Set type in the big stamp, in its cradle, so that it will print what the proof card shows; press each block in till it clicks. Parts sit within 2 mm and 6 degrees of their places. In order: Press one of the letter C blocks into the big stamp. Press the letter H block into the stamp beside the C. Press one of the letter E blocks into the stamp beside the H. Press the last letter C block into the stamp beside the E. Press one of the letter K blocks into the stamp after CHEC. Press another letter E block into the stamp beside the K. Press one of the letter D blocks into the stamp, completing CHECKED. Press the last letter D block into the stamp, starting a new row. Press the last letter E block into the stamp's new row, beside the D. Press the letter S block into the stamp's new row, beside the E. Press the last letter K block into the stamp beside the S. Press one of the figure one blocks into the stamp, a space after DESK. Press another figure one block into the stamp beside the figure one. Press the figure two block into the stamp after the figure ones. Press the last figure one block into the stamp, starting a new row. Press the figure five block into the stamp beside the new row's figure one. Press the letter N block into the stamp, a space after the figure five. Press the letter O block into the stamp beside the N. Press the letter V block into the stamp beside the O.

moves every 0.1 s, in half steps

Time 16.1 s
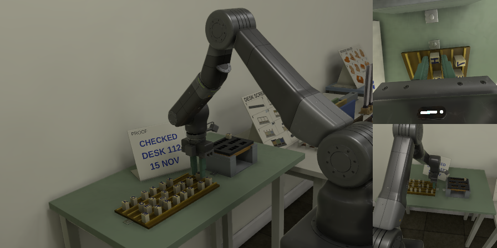C518 R502646559500600500574500432027e529517504

hold
hold
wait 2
R501490498
R501478498
R501458498
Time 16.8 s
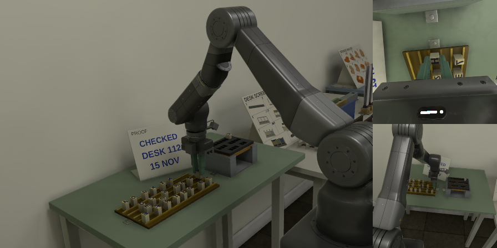C518 R502644559500600500574500432019e530516504

R503442503
R512426517
R525418536
R539422559
R551432579
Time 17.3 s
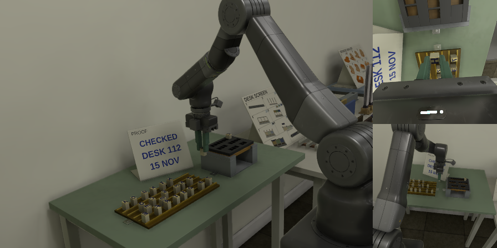C518 R509624569500600500574500432019e538508502

R558448593
R561460598
R564474598
R561484595
R554496585501498498500
